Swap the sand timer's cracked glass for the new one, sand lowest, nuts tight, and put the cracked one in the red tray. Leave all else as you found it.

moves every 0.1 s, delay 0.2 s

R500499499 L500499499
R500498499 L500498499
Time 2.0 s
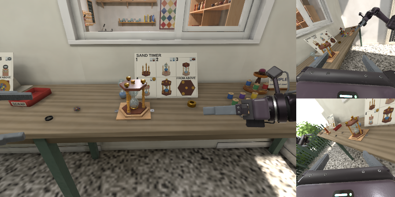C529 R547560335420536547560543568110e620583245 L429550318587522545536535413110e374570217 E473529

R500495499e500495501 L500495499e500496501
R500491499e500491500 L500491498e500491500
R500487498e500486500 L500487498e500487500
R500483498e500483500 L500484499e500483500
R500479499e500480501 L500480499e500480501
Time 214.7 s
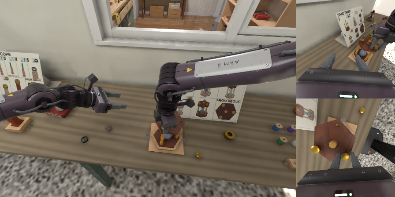C547 R518634327500600500533500406032e575528294 L473616352574553541548500412064e376555266 E506547

R501499499500441501500
R501499499500441500500
R501499499500442500500e491493498
R501499498500442500500e498500501
R502500498500441500500e501503502
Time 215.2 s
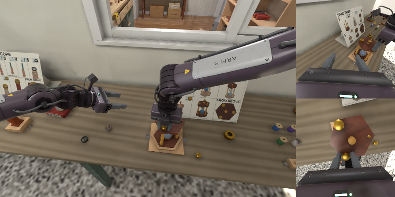C547 R518634327500600500599499489032e569520292 L473616352574553541548500412064e376555266 E506547

R501500499500441501500e498501501
R501500499500441501500e498500500
R501499499500442500500e499502501
R501499498500442500500e499501501
R501499499500441500500e498499500
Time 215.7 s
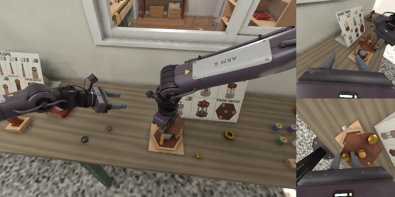C547 R519634327500600500553500585032e569519291 L473616352574553541548500412064e376555266 E506547

R501499499500441500500e499502501
R501500499500441500500e499502501
R501500499500441500483e497499500
R501499498500441500500
R500499498500446500500
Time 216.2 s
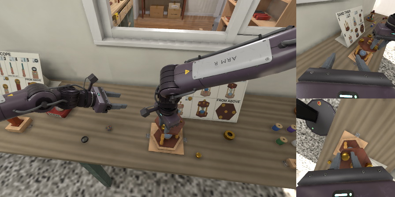C547 R519634327500600500447500585032e569519291 L473616352574553541548500412064e376555266 E506547

R500499499500466500500
hold
hold
hold
hold
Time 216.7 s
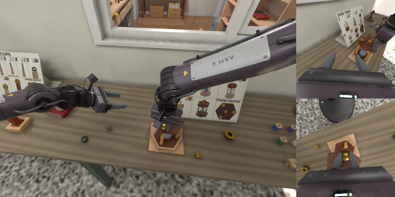C547 R518634327500600500407500536024e565515290 L473616352574553541548500412064e376555267 E506547

hold
R501499499500525500500
R501499499500549500500
R501499499500558501500
R501499499500559501500
R501499499500559500500
R501499499500558500500
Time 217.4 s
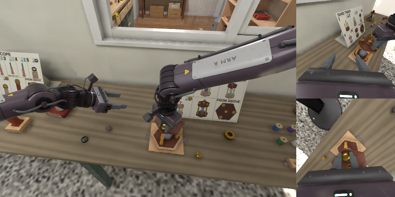C547 R518634326500600500443500582024e570520291 L473616352574553541548499412064e376555266 E506547

R501499499500558500500e508515505
R501499499500559500500
R501499498500559500500
R501499498500558500500
R501499498500559500500
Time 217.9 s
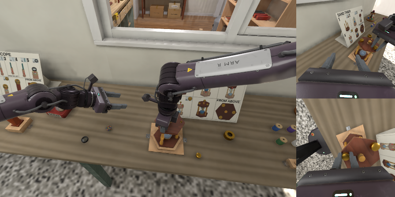C547 R518635327500600499549501587024e576529294 L473616352574553541548500412064e376555266 E506547

R501499499500559500500e502514503
R501499499500558500500
R501499499500558500500e501510502
R501499498500559499500e499502501
R501499498500559500500e495498501
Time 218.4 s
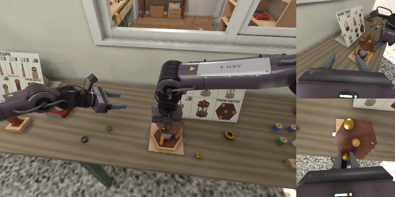C547 R518634327500600500600500494024e580537295 L473616352574553541548500412064e376555266 E506547

R501499498500559500500e497500501
R501499498500560500500e497501501
R502499498500561500500e498503501
R502499498500561500500e498502501
R502500499500560500500e498502501
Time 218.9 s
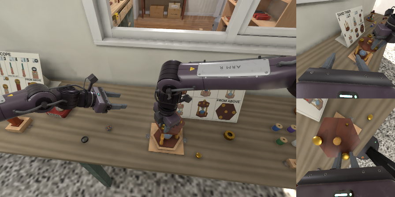C547 R518634327500600500539500408025e580537295 L473616352574553541548500412064e376555266 E506547

R501500498500560500500e497501501
R501500498500560500500e499502501
R501499498500559500500e497499501
R501499498500553500500e497500501
R500499499500544500500
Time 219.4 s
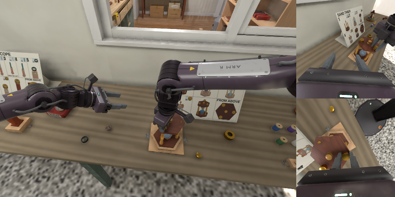C547 R518634327500600500434500425024e580538296 L473616352574553541548500412064e376555266 E506547

R501499499500533500500
R501499499501523500513
R501499499501512500500
hold
R501500499500501500500
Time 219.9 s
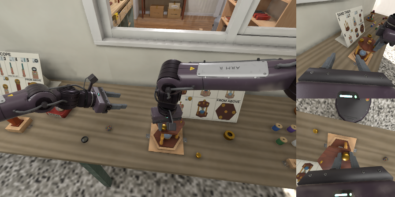C547 R518634327500600500400500490024e581540296 L473616352574553541548500412064e376555266 E506547

hold
hold
hold
hold
R502485498
R505473497500496501500e502476493
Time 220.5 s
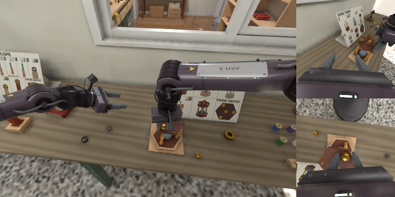C547 R518635327501600500400500492038e581540296 L473616352574553541548500412064e376555266 E506547

R520476492500479501500e513468486
R537487487500460500500e525477482
R544498485500451500500e531485480
R544508486500448500500e531497482
R539518487500446500500
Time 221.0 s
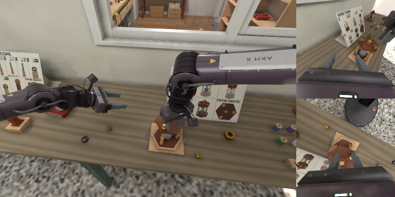C547 R532626322500600500417500444038e592528288 L473616352574553541548500412064e376555267 E506547

R534526488500446500500
R530532489500446499500
R529536490500446499500
R527539490500447500500
R527541491500447500500
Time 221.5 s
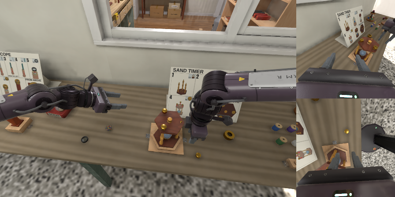C547 R548639317500600500495500400038e601531282 L473616352574553541548500412064e375555267 E506547

R526541491501447500500e514526496
R524539492501450500500e520539492
R517534493500464500500e513535495
R511526496500480500500e507524497
R504515498501491500500e505517497
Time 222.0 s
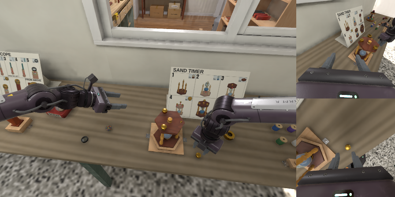C547 R562661312500600500579499438038e609544279 L473616352574553541548500412064e375555266 E506547

R501506499501496500500e503512498
Re500505500 Le501502502
hold
hold
hold
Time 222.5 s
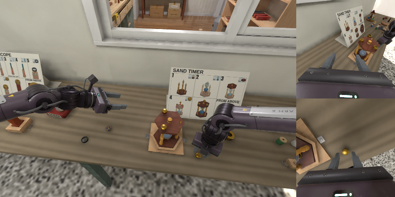C547 R563668312500600500586500449038e611552278 L473616352574553541548500412064e375554267 E506547

hold
hold
R500500499
R499500499
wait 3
R501508499e500509502
